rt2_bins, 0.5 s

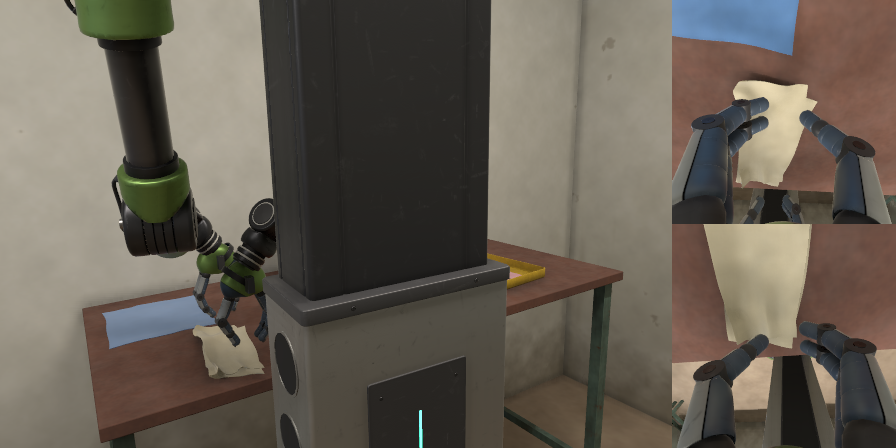R 353 40 65, 0 0 -100, 6 -100 0, 34, tips 0 -26 146, 12 25 147, -12 25 147. L 545 48 64, 0 0 -100, 6 -100 0, 34, tips 0 26 145, 12 -25 147, -12 -25 146. Base. Camera -563 274 474, 88 -43 -20, -44 -90 -4

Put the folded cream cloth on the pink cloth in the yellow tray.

0 128 138 105 124 128 122 187 128 128 128 128 128 128 128 128 128 127 127 106 129 125 123 187 128 128 128 128 128 128 128 128 128 128 128 128
